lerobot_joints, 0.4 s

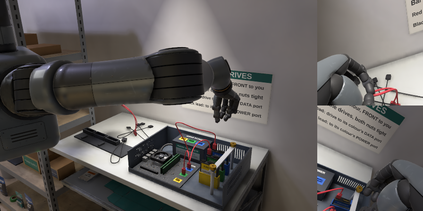R joints 81 73 -86 105 73 -44 52, 659 -194 278, -4 13 -99, 99 17 -2, 19, tips 17 29 123, 25 65 125, 6 64 125, -13 40 67. L joints -7 41 0 123 19 -71 58, 534 375 196, 22 -20 -95, -84 -54 -9, 0, tips 18 -38 107, 24 -50 109, 6 -44 66, -13 -42 58. Torso joints 712. Base. Camera 10 -790 636, 51 79 -34, 83 -55 -3
{"right_j1.pos": 80.8, "right_j2.pos": 73.4, "right_j3.pos": -85.9, "right_j4.pos": 105.0, "right_j5.pos": 72.9, "right_j6.pos": -43.7, "right_j7.pos": 52.1, "right_grip.pos": 19, "right_thumb_x.pos": 16.9, "right_thumb_y.pos": 29.1, "right_thumb_z.pos": 123.5, "right_index_x.pos": 25.1, "right_index_y.pos": 64.6, "right_index_z.pos": 124.8, "right_middle_x.pos": 5.6, "right_middle_y.pos": 64.0, "right_middle_z.pos": 124.5, "right_ring_x.pos": -13.1, "right_ring_y.pos": 40.4, "right_ring_z.pos": 66.8, "left_j1.pos": -6.6, "left_j2.pos": 41.2, "left_j3.pos": -0.3, "left_j4.pos": 123.3, "left_j5.pos": 18.9, "left_j6.pos": -70.9, "left_j7.pos": 58.4, "left_grip.pos": 0, "left_thumb_x.pos": 17.7, "left_thumb_y.pos": -38.2, "left_thumb_z.pos": 107.4, "left_index_x.pos": 24.2, "left_index_y.pos": -49.8, "left_index_z.pos": 108.9, "left_middle_x.pos": 5.6, "left_middle_y.pos": -44.1, "left_middle_z.pos": 65.5, "left_ring_x.pos": -13.4, "left_ring_y.pos": -41.9, "left_ring_z.pos": 58.0, "t1.pos": 712.2, "forward.pos": 0.0, "left.pos": 0.0, "turn_left.pos": 0.0}

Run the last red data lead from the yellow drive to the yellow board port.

{"right_j1.pos": 80.7, "right_j2.pos": 73.4, "right_j3.pos": -86.0, "right_j4.pos": 105.0, "right_j5.pos": 72.7, "right_j6.pos": -43.7, "right_j7.pos": 52.2, "right_grip.pos": 20, "right_thumb_x.pos": 16.7, "right_thumb_y.pos": 28.7, "right_thumb_z.pos": 123.5, "right_index_x.pos": 25.3, "right_index_y.pos": 64.8, "right_index_z.pos": 124.3, "right_middle_x.pos": 5.6, "right_middle_y.pos": 64.2, "right_middle_z.pos": 124.6, "right_ring_x.pos": -13.2, "right_ring_y.pos": 40.4, "right_ring_z.pos": 66.4, "left_j1.pos": -17.9, "left_j2.pos": 36.4, "left_j3.pos": -3.2, "left_j4.pos": 128.5, "left_j5.pos": 9.9, "left_j6.pos": -65.4, "left_j7.pos": 60.4, "left_grip.pos": 0, "left_thumb_x.pos": 17.8, "left_thumb_y.pos": -41.3, "left_thumb_z.pos": 106.3, "left_index_x.pos": 24.2, "left_index_y.pos": -46.1, "left_index_z.pos": 106.9, "left_middle_x.pos": 5.6, "left_middle_y.pos": -44.1, "left_middle_z.pos": 66.0, "left_ring_x.pos": -13.2, "left_ring_y.pos": -41.1, "left_ring_z.pos": 58.6, "t1.pos": 712.2, "forward.pos": 0.0, "left.pos": 0.0, "turn_left.pos": 0.0}
